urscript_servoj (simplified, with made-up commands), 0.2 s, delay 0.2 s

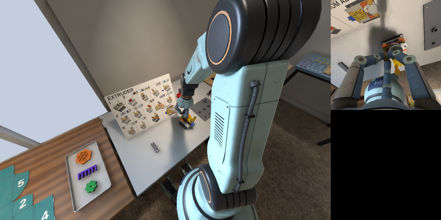R joints 28 11 124 7 36 108, 319 -181 897, 1 -1 -100, -78 -62 0, 10, tips 0 -12 146, 13 3 146, -8 10 146. Torso joints 221. Base. Head -36 51. Camera 37 165 1463, 51 -37 -78, -59 -81 0
servoj([0.4900, 0.1862, 2.1677, 0.1249, 0.6277, 1.8841])
rq_move(238)
set_thumb([0.000, -0.012, 0.146])
set_index([0.013, 0.003, 0.146])
set_middle([-0.008, 0.010, 0.146])
set_torso([0.221])
set_base([0.000, 0.000, 0.0000])
set_head([-0.6299, 0.8913])

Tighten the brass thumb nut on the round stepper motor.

servoj([0.4903, 0.1823, 2.1655, 0.1235, 0.6340, 2.0132])
rq_move(229)
set_thumb([0.001, 0.008, 0.134])
set_index([-0.019, -0.002, 0.127])
set_middle([0.009, -0.017, 0.127])
set_head([-0.6278, 0.8915])
